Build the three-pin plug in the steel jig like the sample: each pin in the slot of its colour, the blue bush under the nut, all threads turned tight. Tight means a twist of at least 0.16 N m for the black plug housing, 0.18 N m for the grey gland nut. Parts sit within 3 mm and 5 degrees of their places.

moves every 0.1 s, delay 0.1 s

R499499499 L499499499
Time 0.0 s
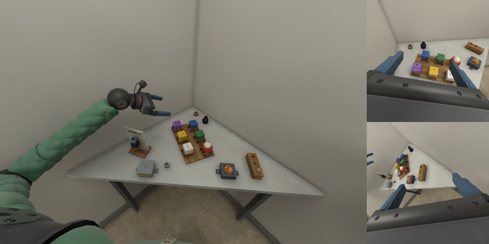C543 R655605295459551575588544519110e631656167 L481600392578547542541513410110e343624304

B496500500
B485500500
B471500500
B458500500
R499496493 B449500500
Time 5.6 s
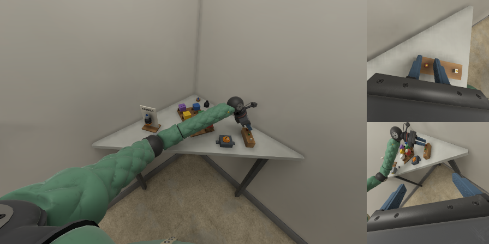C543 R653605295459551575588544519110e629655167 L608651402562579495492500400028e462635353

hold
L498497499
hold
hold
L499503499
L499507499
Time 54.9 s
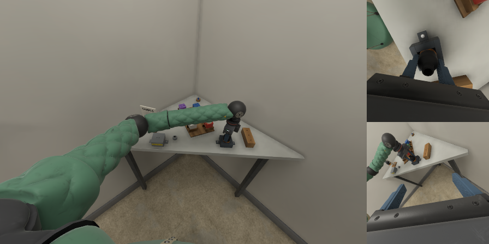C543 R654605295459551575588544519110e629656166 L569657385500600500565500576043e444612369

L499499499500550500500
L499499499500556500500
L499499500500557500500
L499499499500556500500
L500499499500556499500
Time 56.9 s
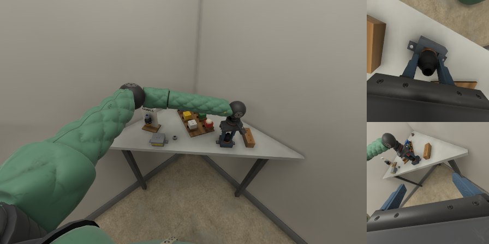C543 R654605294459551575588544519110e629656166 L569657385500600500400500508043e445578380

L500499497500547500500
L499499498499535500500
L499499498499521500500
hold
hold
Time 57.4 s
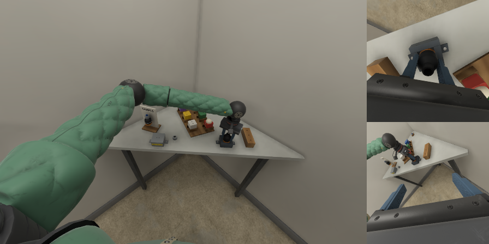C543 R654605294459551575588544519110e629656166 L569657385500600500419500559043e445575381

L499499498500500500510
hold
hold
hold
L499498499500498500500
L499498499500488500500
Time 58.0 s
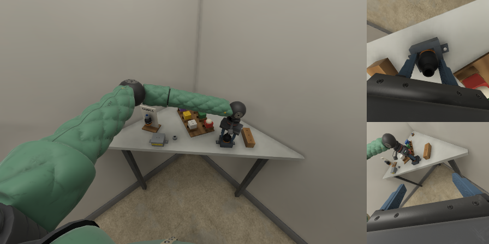C543 R654605294459551575588544519110e629656166 L569657385500600500419500559053e445575381

L499498499500475500500
L499499499500461500500
L499499499500450500500
L499499499500445499500
L499498500500444499500
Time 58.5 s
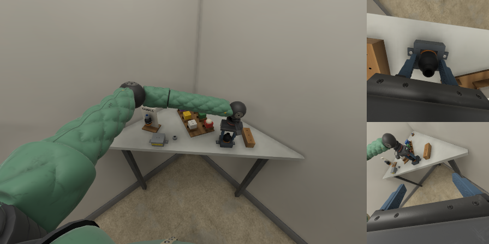C543 R654605294459551575588544519110e629655166 L569657385500600500400500498053e444580380

L498498499500445500500
L499498499500446500500
L499499499500446500500
L499499500500445500500
L499499499501445500500
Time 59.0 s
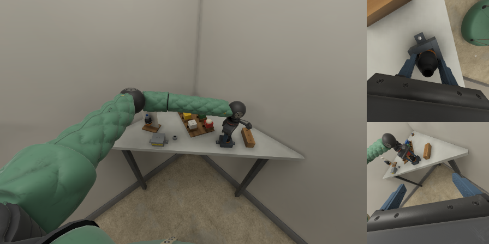C543 R654605294459551575588544519110e629656166 L569657385500600500450500413053e443586378

L499499499501446500500
L499498499500445500500
L499499499500446500500
L499499499500445500500
L499498499500445500500
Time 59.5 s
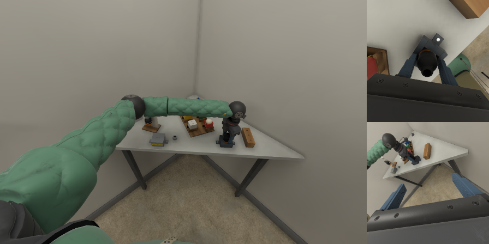C543 R654605294459551575588544519110e629655166 L569657385500600500549500413053e443594376

L498499499500446500500
L499498499501445500500
L499499499501445500500
L499498499500443500500
L499499499500443500500
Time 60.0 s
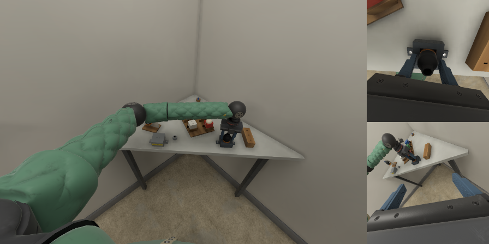C543 R654605294459551575588544519110e629656166 L569657385500600500600500497053e443603373

L499499499500443500500
L499499499500446500500
L499499499500455500500
L499498500500466500487
L499499500500482500500
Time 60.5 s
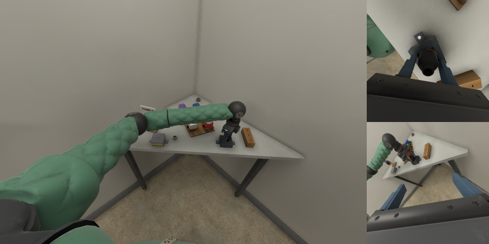C543 R654605295459551575588544519110e629655166 L569657385500600500556500583049e444613369

hold
hold
L498499499501503500500
L498499499500514500496
L499499499500528500500
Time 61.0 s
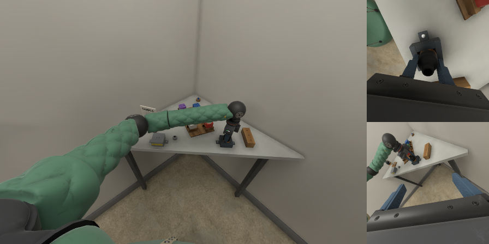C543 R654605295459551575588544519110e629656166 L569657385500600500555500583043e444612369

L499499499500543500500
L499499499500553500500
L499499499500556500500
L500499499500558500500
L500499499500559500500
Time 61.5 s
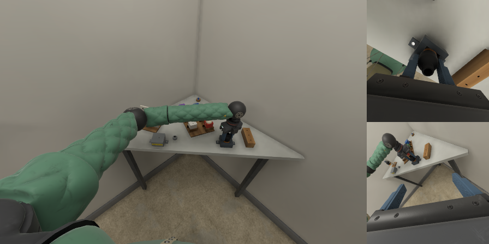C543 R654605295459551575588544519110e629656166 L569657385499600500600501500043e443602373

L500499499500558499500
L500499499500556499500
L500499499500555499500
L501499499500555499500
L501499499500556499500
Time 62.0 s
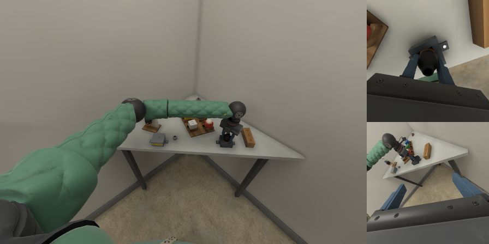C543 R654605295459551575588544519110e629656166 L569657385499600500558500419043e443593377

L501499499500556499500
L501499499500555499500
L501499498500554499500
L501499498500554499500
L501499498499555500500
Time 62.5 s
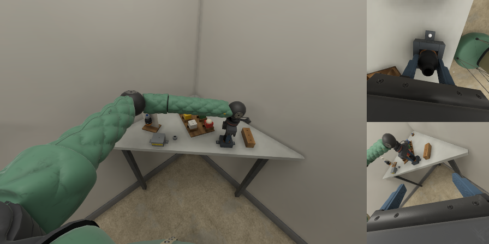C543 R654605295459551575588544519110e629656166 L569657385500600500460500408043e444585379

L501499498499554500500
L501499498500555499500
L500499498500556499500
L500499498499553500500
L500499498499548500500
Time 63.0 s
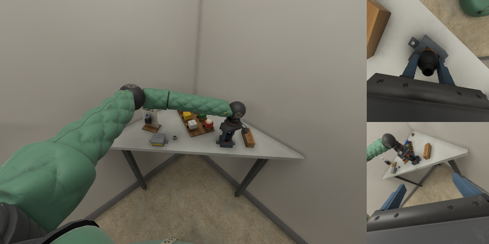C543 R654605294459551575588544519110e629656166 L569657385500600500401500485043e445579380

L500499497500542500500
L500499497500534500500
L500499497499529500500
L500499497499524500500
L499499498500518500500
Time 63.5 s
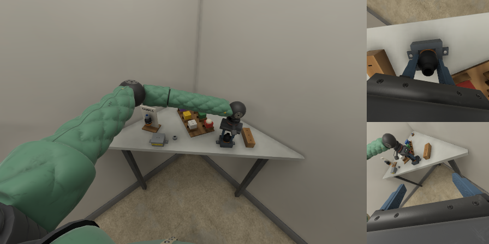C543 R654605294459551575588544519110e629656166 L569657385500600500413500550043e445575381

hold
hold
hold
hold
L500499498500501500510
hold
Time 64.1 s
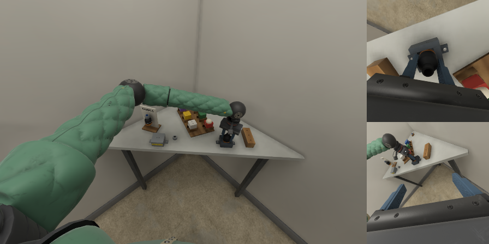C543 R654605294459551575588544519110e629656166 L569658385500600500419500558043e445575381

hold
hold
L499495500
L498490500
L498481500
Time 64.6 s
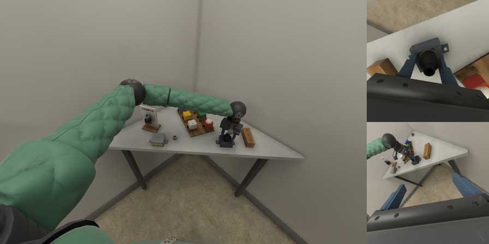C543 R653605294459551575588544519110e629656166 L569656385500600500419500559053e445574381

L499470499
L498464504501496499479
L496463512504489497500
L493469524508479494500
L491479537511469490500
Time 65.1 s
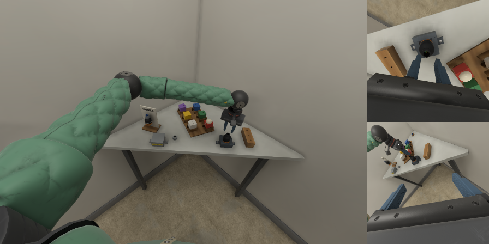C543 R653606294459551575588544519110e629656166 L568640391504600507410500544032e440566382

L489489545512463486500
L488495549512460483500
L488499547510461481500
L488501549509459479500
L488502550507460477500
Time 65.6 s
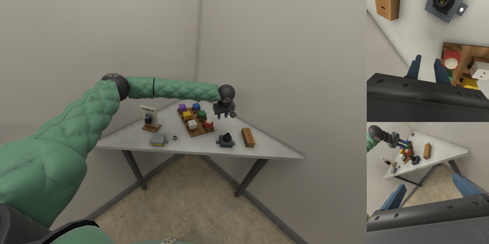C543 R654605294459551575588544519110e629656166 L563637416519592534407528477032e428571380

L487502552505459476500
L485502553502459475500
L484503553500459474500
L483504555498458474500
L483504556495457474500
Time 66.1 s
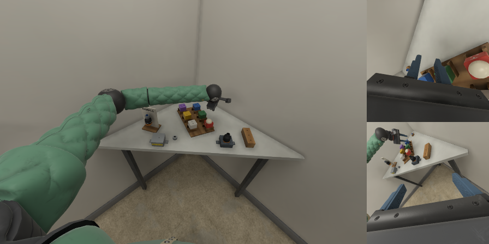C543 R654605294459551575588544519110e629656166 L555639446524581553470559425032e422588376

L483503555494458475500
L482504556493457476500
L482504555493457476500
L481505555494456476500
L481506555495456476500
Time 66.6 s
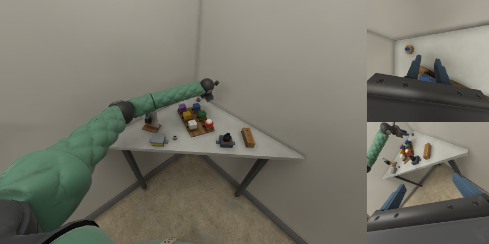C543 R654605294459551575588544519110e629656166 L546642476515580559557541429032e432599374

L482506554497458476500
L483511551498459476500
L484517546499463479500e547495501
L487522536499470483500e544490501
L491525525500480488500e538490501
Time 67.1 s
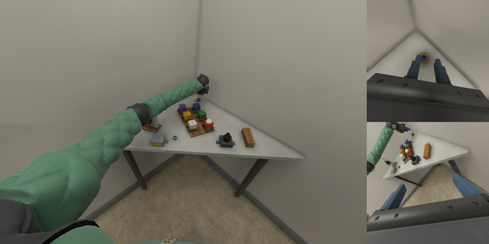C543 R654606294459551575588544519110e629656166 L538650502504579561599506485032e451600373

L495524512501489494500e529493499
L497516504
L498509499
L499504497
L499500499500500499500
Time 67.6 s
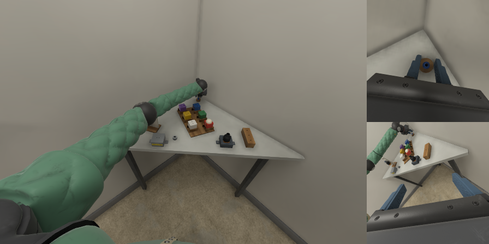C543 R654606294459551575588544519110e629656166 L537659506502578562600501495032e456599373

hold
hold
L499500498
L499503498
L499504498
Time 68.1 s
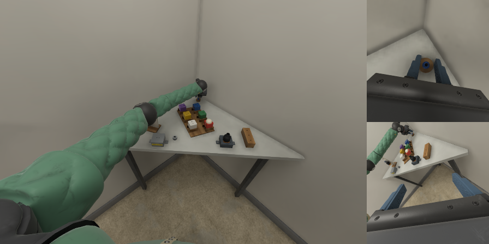C543 R654606294459551575588544519110e629656166 L537660506503578562600500495032e456600373

L499504498500500500478
hold
hold
hold
hold
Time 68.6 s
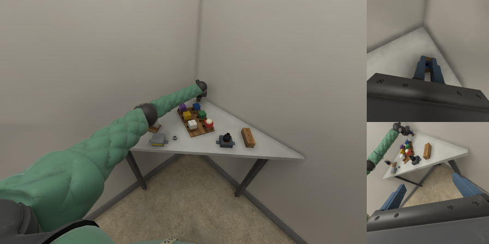C543 R654606294459551575588544519110e629656166 L537662506503579562600500495012e457600373

L499498499
L499497499
L499493499
L499486498
L500476494500501500500
L501469488500502500500
L505469475499504500500
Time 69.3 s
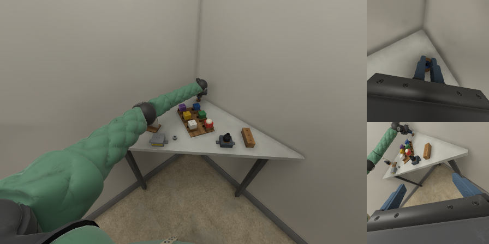C543 R654606294459551575588544519110e629656166 L537655504503578562600500494012e452598374

L509472461499506500500
L513476449498508500500
L516480442498510500500
L517485439498510500500
L517489438498510500500
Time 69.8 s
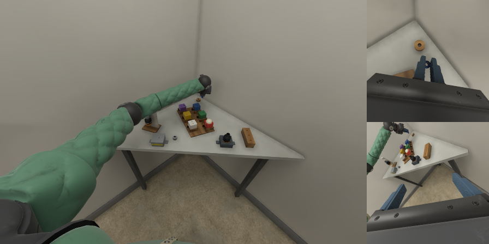C543 R654606294459551575588544519110e629656166 L544642480512580559598500481012e433601373

L518490437498511500500
L518490437499511500500
L518490437499511500500
L517490437499511500500
L517490437499511500500
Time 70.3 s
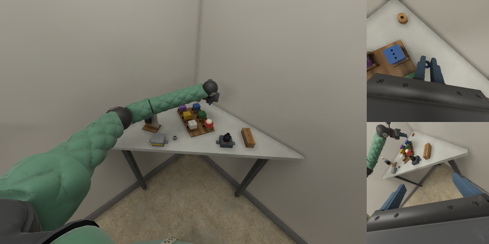C543 R654606294459551575588544519110e629656166 L554636447522581555593500462012e423605371

L517490437500510500500
L518490437500510499500
L517491437500511499500e501505498
L517493436500511499500e503504499
L517495438501511499500
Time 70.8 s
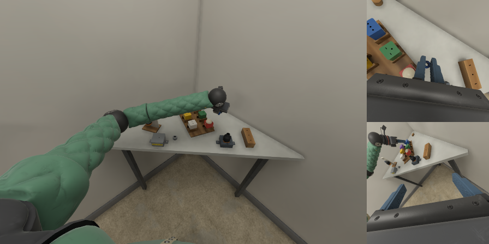C543 R654606294459551575588544519110e629656166 L563631413533580550583500445012e421608369

L516500443501510499500
L513505451501508500500
L510513463501506500500
L506518476500504499500
L502517488
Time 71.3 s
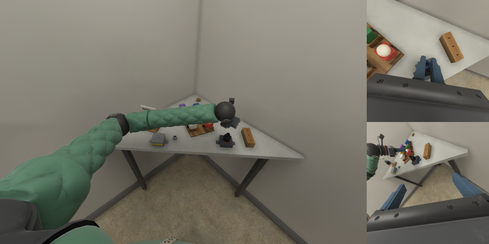C543 R654605295459551575588544519110e629656167 L570635389541578546574501433012e423614367

L500512495500501500500
L499506498
hold
hold
hold
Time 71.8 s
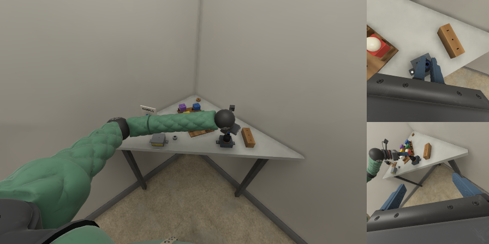C543 R654605295459551575588544519110e629656167 L571640386542579546574500432012e423616366

L499500500
L499501500
L498502500
L498502500
L499503499
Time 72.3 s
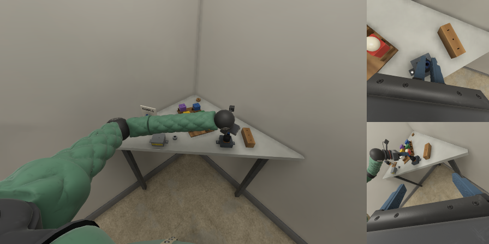C543 R654605295459551575588544519110e629656167 L570641387542579546574500432012e423616365

L499502499
L499502499
L499502499
L499502499
L499501499
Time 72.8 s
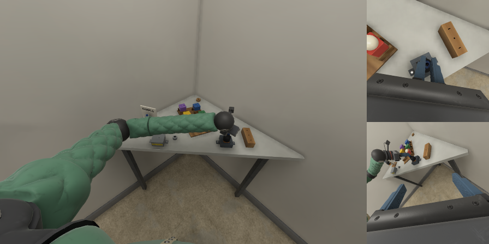C543 R654605295459551575588544519110e629656167 L571643387542579546574500432012e423617365

L498502499
L498502499
L499501500
hold
hold
L499500499500500500514
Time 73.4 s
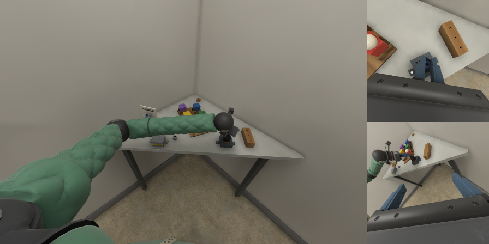C543 R654605295459551575588544519110e629656167 L571644387542579546574500432012e423618365

hold
hold
hold
L499497499
L499492499e503495503
L498486499500499499522e502492504
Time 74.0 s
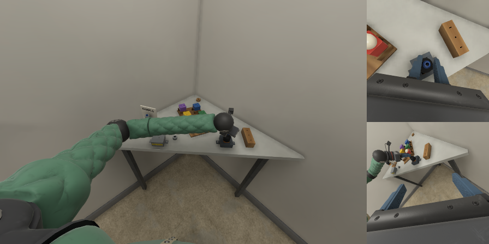C543 R654605295459551575588544519110e629655167 L570644387542579546574500432026e423617365

L491478500499496498500
L482474502497493497500
L465480505493485494500
L449490507490478491500
L440502508489474489500
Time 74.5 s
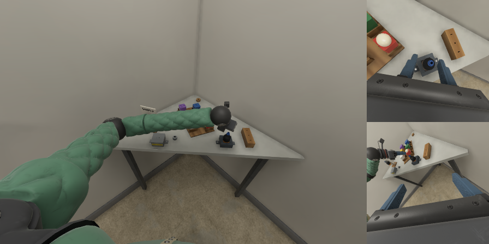C543 R654606295459551575588544519110e629656167 L560635388539579547584490446048e412618362

L436509508489471489500e454520473
L434514508487469490500e455517472
L435515508485470491500e459514472
L436515506481470494500e465510475
L437515505477470498500e473505481
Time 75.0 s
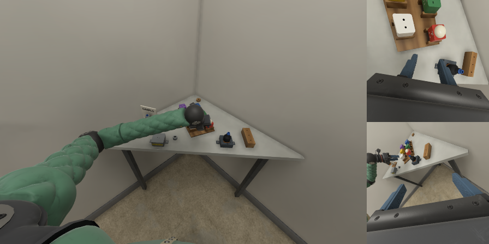C543 R654605295459551575588544519110e630656167 L526641393529585545594466502048e388626347

L441515504475471502500
L445515502474473505500
L451519500475476508500
L456524500477478509500e492493500
L469529500484485507500e491488503
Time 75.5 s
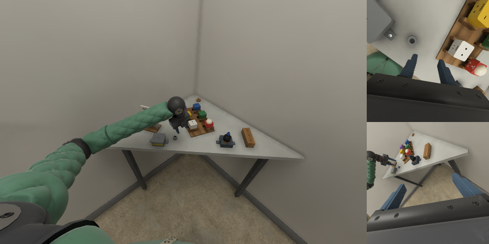C543 R654606295459551575588544519110e630656167 L497651395507599511579488559048e379626342

L482529500492492505500e495495501
L491524499496496503500
L497516498
hold
L500501499
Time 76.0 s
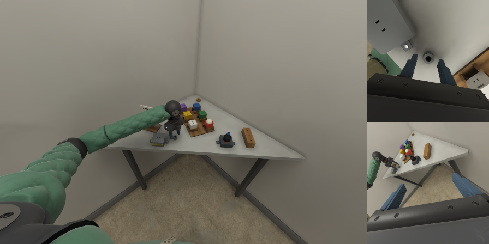C543 R654605295459551575588544519110e630656167 L490663395500600499572500569048e377625341

hold
L499499500
hold
hold
hold
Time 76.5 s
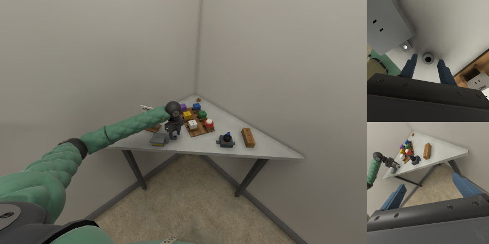C543 R654605295459551575588544519110e630656167 L490663395500600500572500569048e377625341

L499499500
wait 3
L499502499
L499506499
L499508500
L499508500501500500475
hold
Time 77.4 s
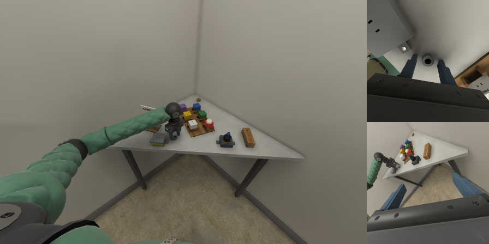C543 R654605295459551575588544519110e630656167 L490666396500600500572500569048e378626340

hold
L499499499
hold
hold
L499498499500500499492
L499494499
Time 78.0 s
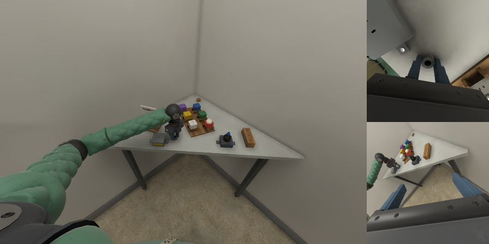C543 R654605295459551575588544519110e630656167 L490667395500600500572499569029e377626340

L499488499500500500500
L499477499
L500468499
L504462499e505484515
L511461498500499500500e506472523
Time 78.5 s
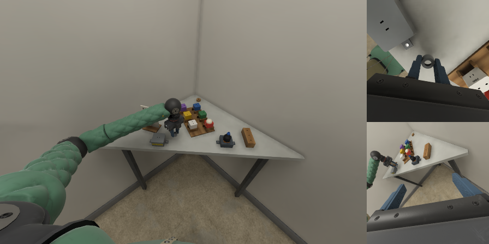C543 R654605295459551575588544519110e630656167 L491655395500600501572499569029e378622344

L524462497500497500500e513464532
L536464495499496500500e524464536
L548471493499496500500e538475535
L555479493500495499500e544480532
L559485492500494499500e550483530
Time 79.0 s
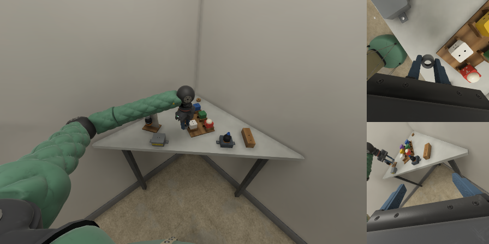C543 R654606295459551575588544519110e630656167 L512639392500600500567500574029e392606361

L560485491500494500500e552480529
L560486491500494500500e555479527
L559486492500494499500e556488520
L560487492500495499500e561495515
L558490491500495500500e561500510
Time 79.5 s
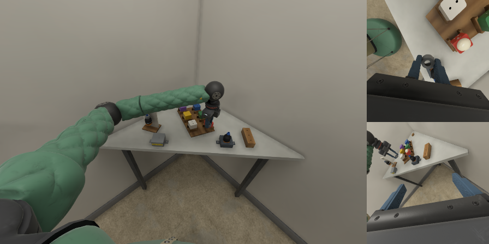C543 R654606295459551575588544519110e629656166 L545632388500600500559500581029e422598373

L554495492501495500500
L548502493501495499500
L534511495500496499500
L521517496500498499500
L509517498
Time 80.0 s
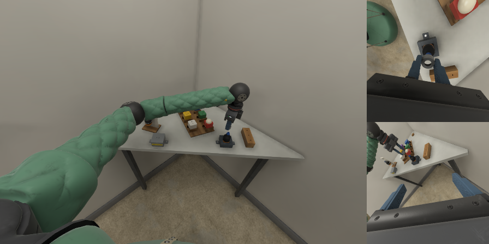C543 R653606295459551575588544519110e629656166 L567636385500600500552500585029e443600374

L503512499
hold
L499501499
hold
hold
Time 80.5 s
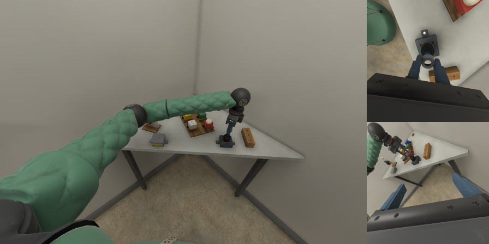C543 R654606294459551575588544519110e629656166 L569639385500600500552500585029e444602373

hold
L498500499
L499503499
L499504499
L499504499
L498503499
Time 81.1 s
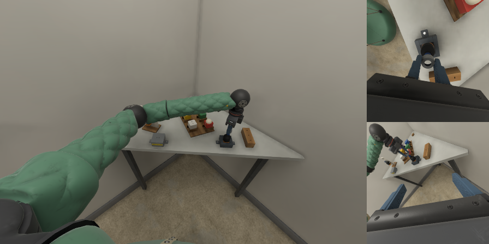C543 R654606295459551575588544519110e629656166 L569641385500600500552500585029e444603373

L499503499
L499504499
L499504499
L498503499
L499503499
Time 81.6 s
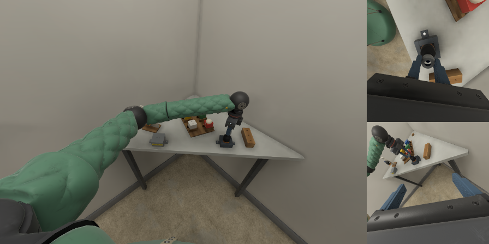C543 R654606295459551575588544519110e629656166 L568644385500600500552500585029e443604373

L499503499
L499503499
L499503500
L499502500
L499501499
